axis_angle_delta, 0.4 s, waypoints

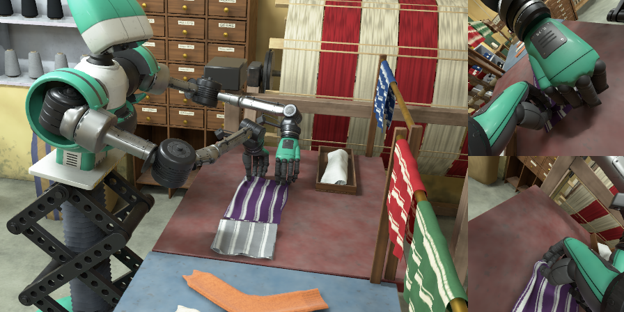R 467 179 815, 0 -3 -100, 1 100 -3, 0, tips 16 43 122, 21 58 125, 4 58 125, -13 54 122, -28 55 109. L 567 179 815, -1 -7 -100, 0 100 -7, 1, tips 16 -43 122, 21 -59 125, 4 -58 124, -13 -55 122, -28 -56 110. Base. Camera 662 -1303 1513, -15 91 -39, 98 18 3

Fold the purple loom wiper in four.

right position: 0.0 0.0 -0.3; rotation: -0.78 0.61 0.13 0.2; thumb: 0.0 0.7 -0.2; index: 0.0 -0.7 -0.2; middle: 0.0 -0.4 -0.1; ring: 0.0 -0.1 0.0; little: 0.0 0.1 0.0
left position: 0.1 0.3 0.0; rotation: 0.99 0.12 0.02 1.8; gripper: 0.4; thumb: -0.1 0.7 0.2; index: 0.0 -0.1 0.0; middle: 0.0 -0.3 0.1; ring: 0.0 -0.6 0.0; little: 0.0 -0.6 0.0
base: 0.0 0.0 0.0
